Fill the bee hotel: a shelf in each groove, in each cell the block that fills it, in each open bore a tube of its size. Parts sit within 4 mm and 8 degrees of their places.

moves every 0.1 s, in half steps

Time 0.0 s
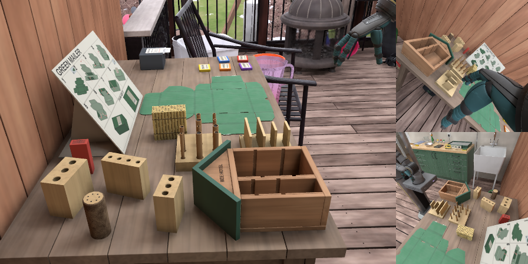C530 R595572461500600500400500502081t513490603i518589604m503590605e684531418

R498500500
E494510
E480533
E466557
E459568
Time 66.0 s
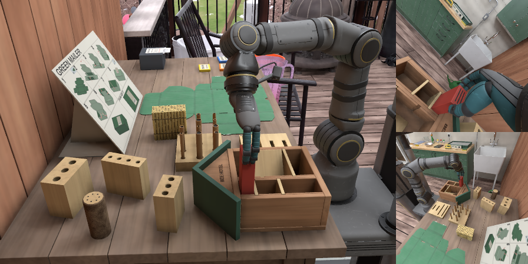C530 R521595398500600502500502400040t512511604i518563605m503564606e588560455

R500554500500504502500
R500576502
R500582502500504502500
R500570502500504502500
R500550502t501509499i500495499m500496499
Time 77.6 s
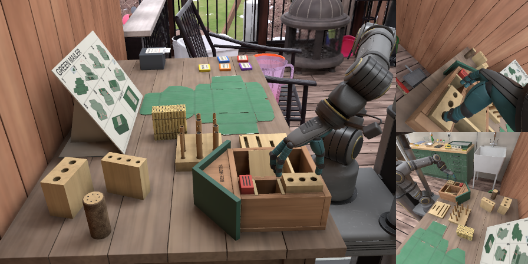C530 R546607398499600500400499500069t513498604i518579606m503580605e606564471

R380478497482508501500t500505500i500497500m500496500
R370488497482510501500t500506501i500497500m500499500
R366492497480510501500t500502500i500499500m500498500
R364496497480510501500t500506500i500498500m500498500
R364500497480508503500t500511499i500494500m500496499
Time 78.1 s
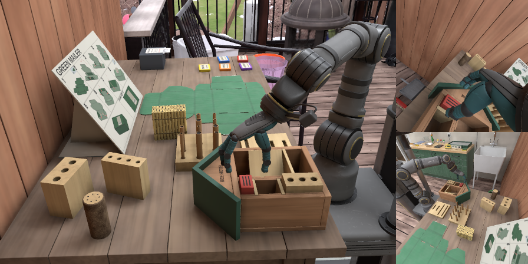C530 R517603396499599486400500507057t513505605i518574606m504575605e596561462

R366502495480508503500t499499500i500501500m500500499
R366504495480510503500m500501500
R366504495478510503500
R364506497479510505500t500497500i500501500
R364508497479510505500
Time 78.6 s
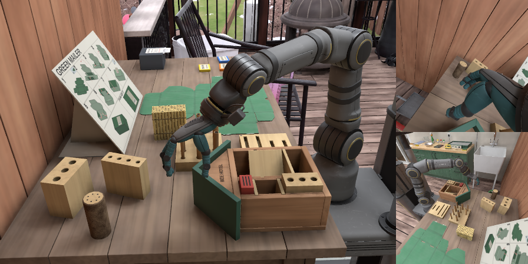C530 R487603395496596472401500514058t512505605i518575606m504575605e580561451

R366510495481510505500
R366512495481508505500
R368514495479508505500
R368518495479510505500
R374522496481510505500
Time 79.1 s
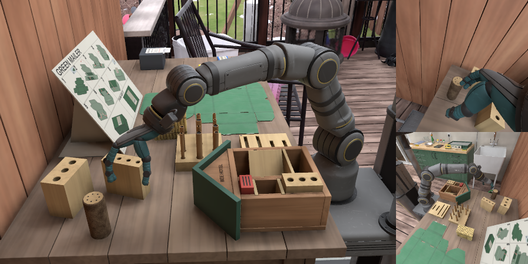C530 R461605393492591460402500520058t512504605i518575606m504575605e559569443

R396524496485508505500
R423524498486506504500
R457516497
R480508499
hold
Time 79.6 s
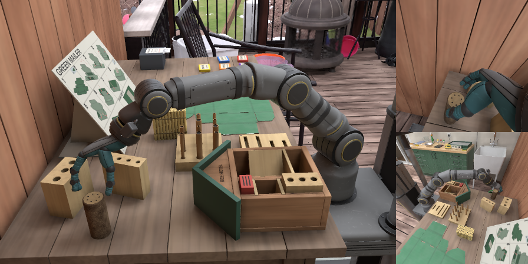C530 R442610392488587452403500525058t512504605i518575606m504575605e547579440

hold
hold
R500514502
R500526502
R500534502
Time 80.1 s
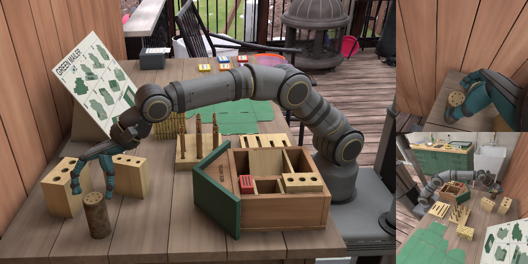C530 R442612392487587452403500525058t512504605i518575606m504575605e547578440

R498532502
R498522502
hold
hold
Rt500501500i500498500m500497500
Rt500504500i500496500m500495500
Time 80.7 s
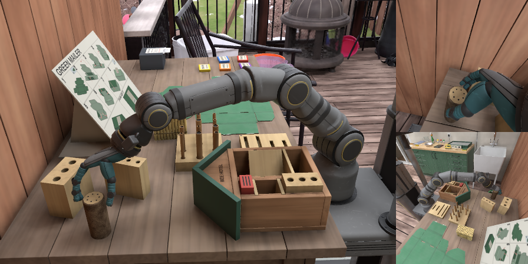C530 R442617392487587452403500525058t512504605i518575606m504575605e547578440

Rm500495500
Rt500504500i500496500m500495500
Rt500504500i500496500m500495500
Ri500496500m500495500
Rt500504500i500495500m500495500
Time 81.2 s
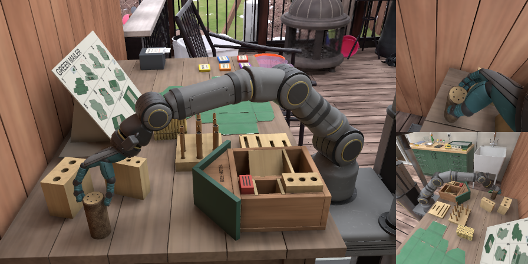C530 R442617392487587452403500525045t513510605i518568606m504566605e547578440

Rt500504500i500495500m500495500
Rt500504500i500495500m499500500
Rt500499500i500497500m500501500
Rt500505499i500497499m500498499
Rt501511499i500494499m500495499
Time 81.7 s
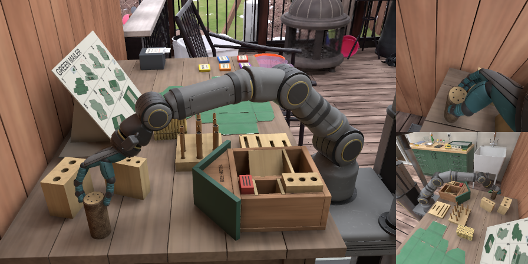C530 R442617392487587452403500525040t512511605i518564605m503564605e547578440

Rt501515498i500492499m500494499
Ri500492499m500495499
Rt501515498i500490498m500494499
hold
hold
hold
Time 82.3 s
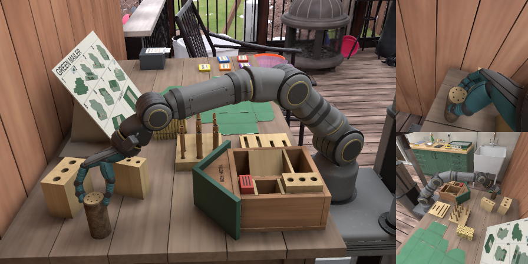C530 R442617392487587452403500525038t513512605i518563605m503563605e547578440

R512474500500502500500
R528448500500506500500
R556426497500512500500
R581422499500516500500
R599424500500520500500
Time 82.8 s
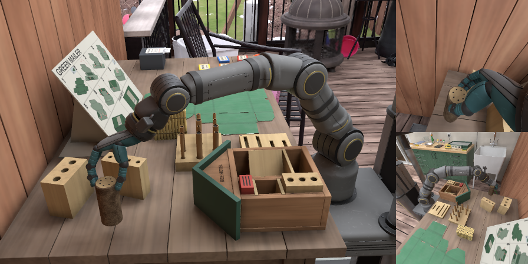C530 R452605392483587453405499532038t513512605i518563605m503563605e555572440

R610432503500522500500
R616440504500522498500
R618448505500522498500
R621454507500522498500
R621458509500522500500
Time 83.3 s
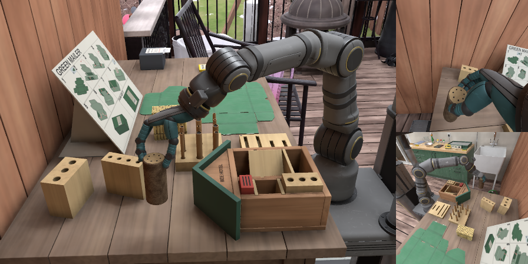C530 R477593392476586455412500547038t513512605i518563605m503563605e575563446

R623462511500520500500
R626466512502520500500
R626472514502520498500
R626476514502520498500
R626482516502520498500
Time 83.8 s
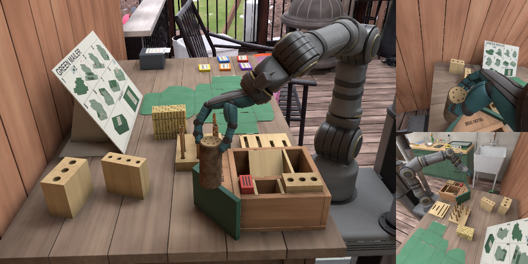C530 R505586395469586460420500560038t513512605i518563605m503563605e590560459

R628488516502518498500e538506551
R626500518502518498500
R618514518502516498500
R590528516502514498500
R558534511
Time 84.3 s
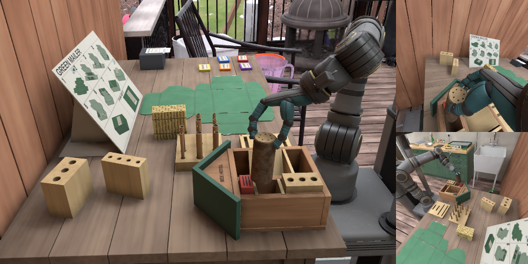C530 R529588398465586464428500569038t513512605i518563605m503563605e598562469

R527526506
R511514502
R502504502500502500500
hold
hold
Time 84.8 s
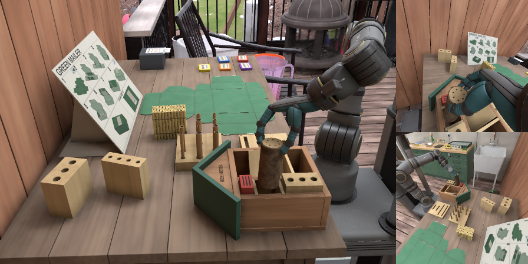C530 R532591398464586464429499570038t513512605i518563605m503563605e599563470

hold
R497506505501500496500
R495514505503500493500
R495522505503500493500
R496522503
R498516502
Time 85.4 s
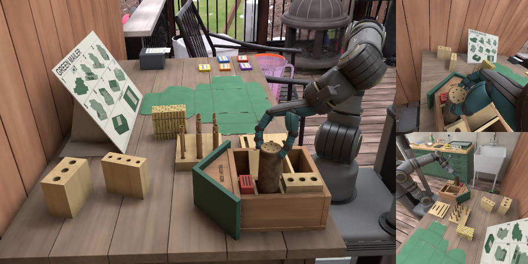C530 R531594399467588466429501570038t513512605i518563605m503563605e599562470

hold
hold
hold
R498526502
R498552502
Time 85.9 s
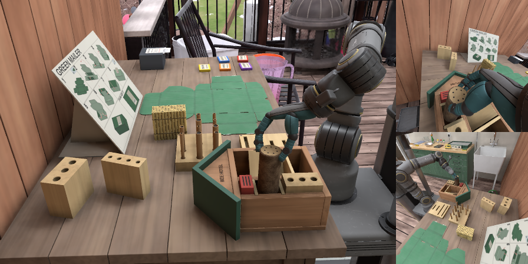C530 R531596399467588466429501570038t513512605i518563605m503563605e599562470

R498576502
R498582500
R498570502
R498548502t501511498i499493499m501496499e492498499
R500524502t500504500i500498500m500499500
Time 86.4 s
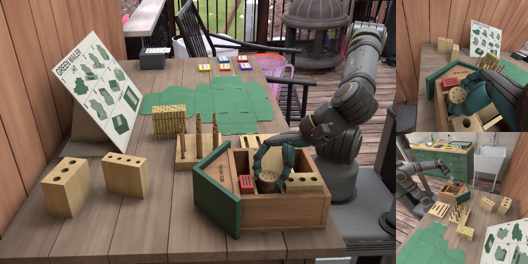C530 R531611399467588466429501571038t513512605i518563605m503563605e599562470

R500510500t500499500i500501500m500501500
R500502500t500499500i500501500m500501500
Rt500499500i500502500m500502500
R498500500500500500500t500498500i500502500m500503500
Rt500495500i500506500m499508500
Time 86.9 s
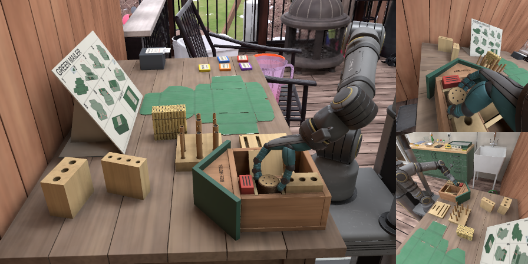C530 R532613399467588466429501570043t512509605i518565605m503564605e598562470

Rt500497500m500509500
Rt500499500m500508500
R498498502t500501500m500507500
R498478502m500505501
R495458507502502500500t500497500i500504500m500507500
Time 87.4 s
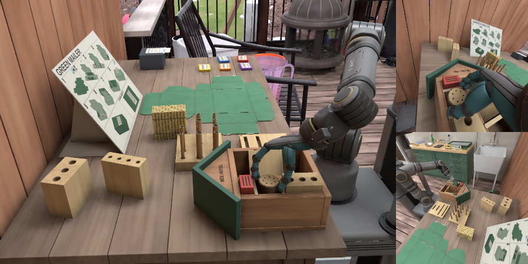C530 R532612399467588466429500570052t513507605i518570605m503574605e598562470

R474454528505510495500t500495500i500506500
R452464554509518491500m500502500
R430478580512528486500m500499500
R418484596513532482500
R414490605515534479500
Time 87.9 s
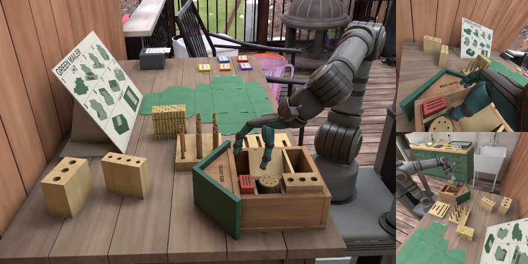C530 R523605409469592475438500578062t512503605i518576605m503577605e597562468

R414494609513534480500
R417496613513532482500
R417498615511532482500
R419500616509530482500
R422502618507528483500
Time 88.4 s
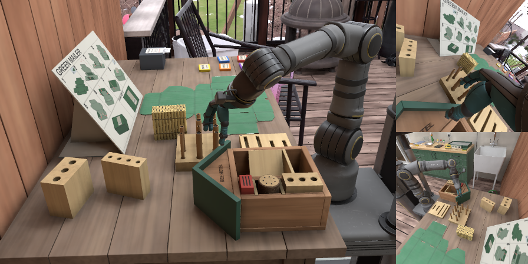C530 R504604436481598491461501592062t512502605i518576605m503577605e590560460

R426502619508526485500
R428504621506524485500
R430506623506522487500
R432506622504520487500
R437508626504520489500
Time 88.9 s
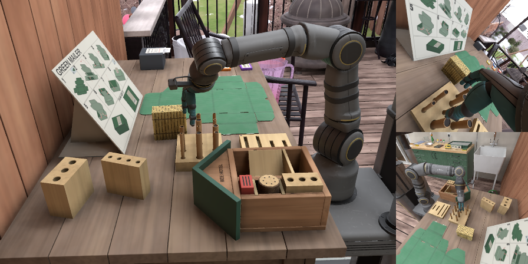C530 R488605463492600498479501598062t512502605i518576605m503577605e577561454

R441510627502518489500
R446514628503516491500
R449518624501512494500
R460522604501508496500
R470522578502506498500
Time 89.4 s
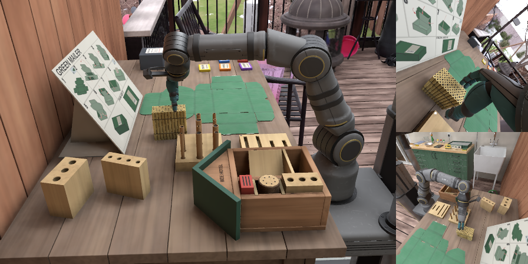C530 R477608490499600499490501600062t512502605i518576605m503577605e560567453

R483516545
hold
R499502504500500500500
hold
R500500500
R498502500
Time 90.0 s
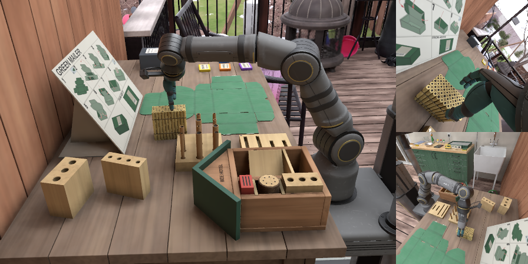C530 R475610495500600500492500600062t512502605i518576605m503577605e557569453

R489510498
R483520495e484510488
R483530495
R489530498
R496522501
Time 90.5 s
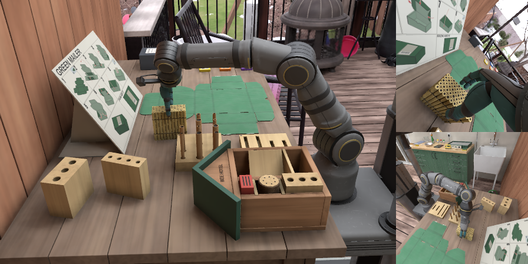C530 R473615494500600500492500600062t512502605i518576605m503577605e554570452

hold
hold
R500500500t500501500i500498500m500497500
Rt500503500i500496500m500495500
Ri500495500m500495500
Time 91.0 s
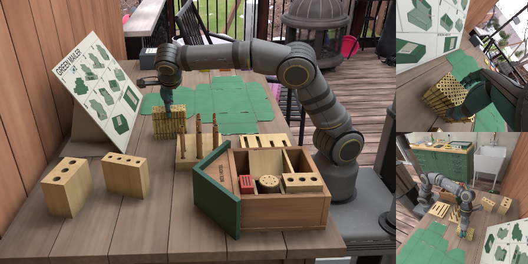C530 R473616494500600500492500600059t513503605i518574605m503574605e554570452

Rt500503500i500495500m500495500
Rt500503500i500495500m500495500
Rt500503500i500495500m500495500
Rt500503500i500495500m500495500
Rt500504500i500495500m500495500
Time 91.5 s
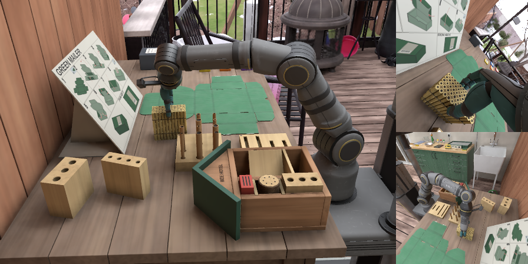C530 R473616494500600500492500600046t513507605i518566605m503566605e554570452

Rt500499500i500495500m500495500
Rt500508499i500495499m500498499
Rt501519498i499490498m500496499
Rt502527495i499487497m500494498
Rt502525496i499486497
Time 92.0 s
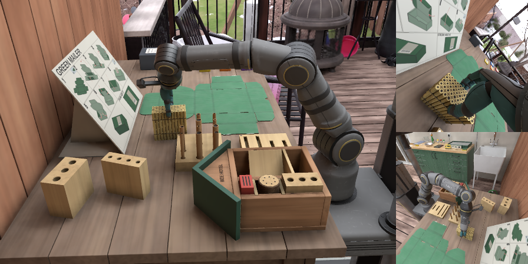C530 R473616494500600500492500600043t513510604i517565605m503565605e554570452

Rt502526495i500483496m500490498
hold
hold
hold
hold
R500468502
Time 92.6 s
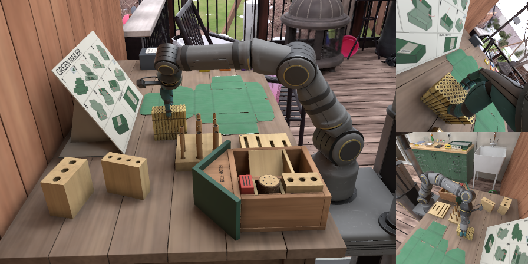C530 R473616494500600500492500600043t513509605i518564605m503564605e554570452

R500436500
R503402495500496500500
R510386486500492500500
R523388466500480500500
R538400445500468500500
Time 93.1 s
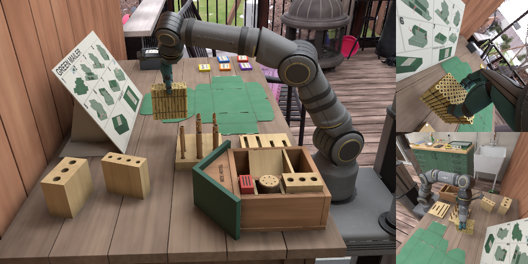C530 R475595491500600500485500599043t513509605i518564605m503564605e555570453

R550422431500458500500
R555442424500456500500
R554460422500454498500
R552470421500454498500
R552478423500454498500
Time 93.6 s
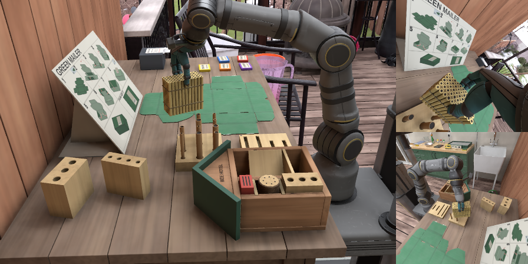C530 R485584476500600500455500589043t513509605i518564605m503564605e574562454

R554482422500454500500
R554486422500454500500
R554490422500454500500
R552494423500454498500
R552496423500454498500
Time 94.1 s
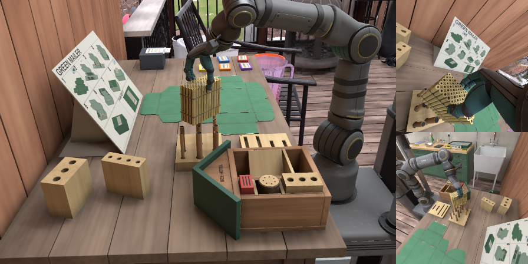C530 R499582456500600501425499566043t513509605i518564605m503564605e590560461

R552500421498454498500
R554502420498454498500
R554506422500454498500
R552508423500454498500
R552510423500454500500
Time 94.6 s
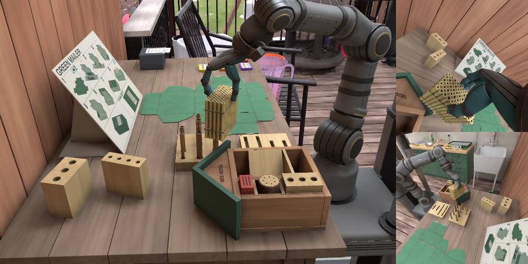C530 R510583439500600501406499535043t513509605i518564605m503564605e600562468

R552514421498454500500
R552520423500454500500
R551526427500456498500e511510531
R541532439500464498500
R529532455498474498500
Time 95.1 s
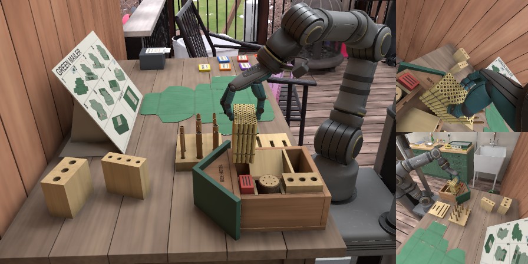C530 R521588423499600501400499504043t513509605i518564605m503564605e604564474

R516524475498484498500
hold
hold
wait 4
R496498501
hold
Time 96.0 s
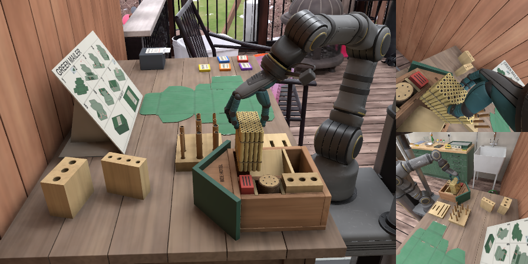C530 R523591420500600500400500499043t513509605i518564605m503564605e604565475

hold
hold
R496508501502500498500
R492516501505498495500
R492524501
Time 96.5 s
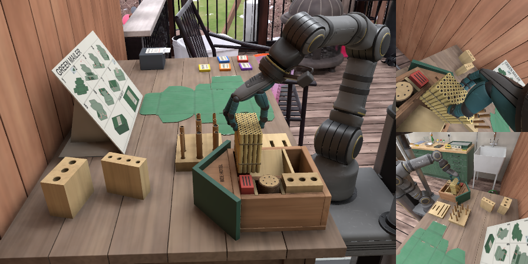C530 R522592420502600502400502499043t513509605i518564605m503564605e604564475

R494524501
R498518502500500498500
hold
hold
hold
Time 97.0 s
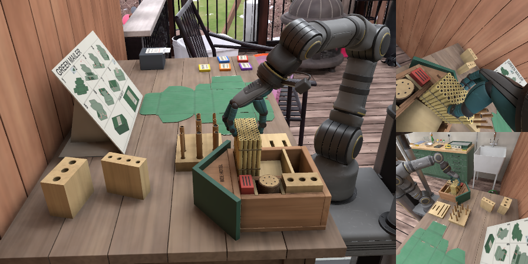C530 R522595420503600502400503498043t513509605i518564605m503564605e603564474

R498526500
R498554500
R498578500
R498584500
R499576504502500498500t499526495
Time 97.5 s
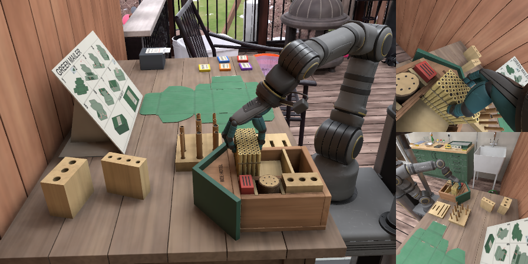C530 R522607420502600502400502498042t514509605i518564605m503564605e605565475

R499562504t499520497i499488498m501493498
R502540502t500507500i500496500m500498500
R504524501t501500500i500501500m500501500
Rt502499500i500501500m500501500
Rt501498500i500501500m500501500
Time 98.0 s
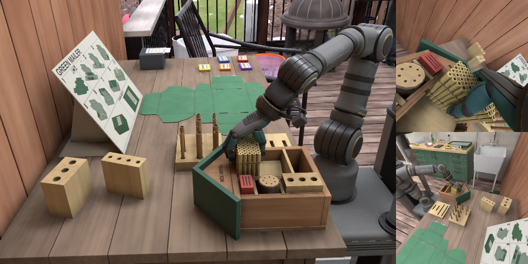C530 R522613420503600503400503498047t514508604i518567605m503567605e605565475

Rt501497500i500501500m500501500
Rt500495500i500505500m500506500
Ri500506500m500506500
Rt499497500
Rt499500500i499503500m500501500
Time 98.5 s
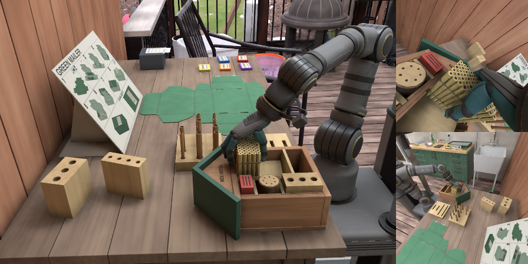C530 R522613420503600503400503498058t514503605i518573605m503573605e605565475

R498488502t499503500i499500500
R498466502t500505500i499496500m500498500e495502505
R484450501496502501500t500503500i500497500m500499500e488498500
R455448499492504503500t500497500i500503500m500504500
R423460500489506506500t500491500i500510500m500509500
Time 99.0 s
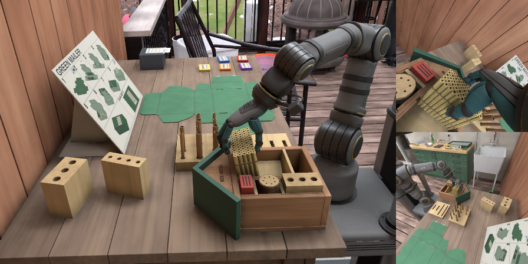C530 R520607420503600501400503499055t513505605i517572605m503573605e604565475

R397472500485510508500t500490500i500511500m500510500
R381482501482510511500t500493500
R372490500480512511500
R368498499480512511500
R366502499482512513500t501508502
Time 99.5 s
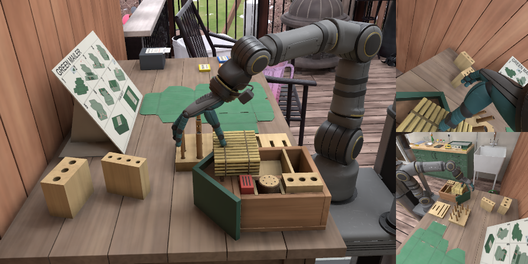C530 R493601419496599486400497508081t515485602i518583605m503583605e592561464

R365506501482512515500t499514504
R366506501480512517500t498512503
R370502500480512517500t499503501
R370504501480514517500t499499500
R370506501480512517500
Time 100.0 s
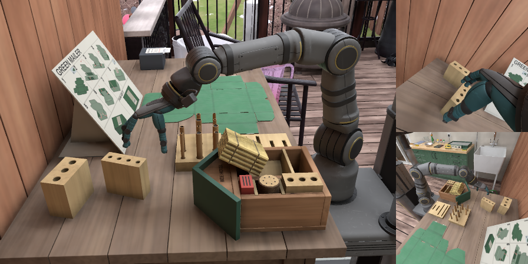C530 R464602418484595474402489518074t513496605i518583605m503583605e575562450

R370508500480512515500t500499499
R370510500480512515500
R370512500482512515500
R372514498482512517500
R372518498482512517500
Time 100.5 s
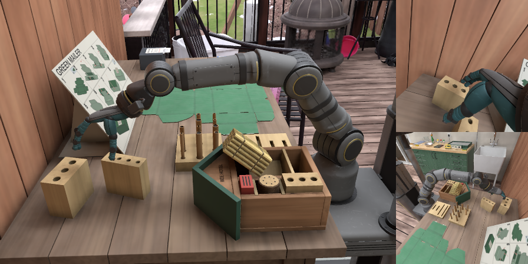C530 R435604418472589464406482528075t513496604i518583605m503583605e553573442

R389522500484512515500
R413526500486508512500
R443522501489506510500
hold
hold
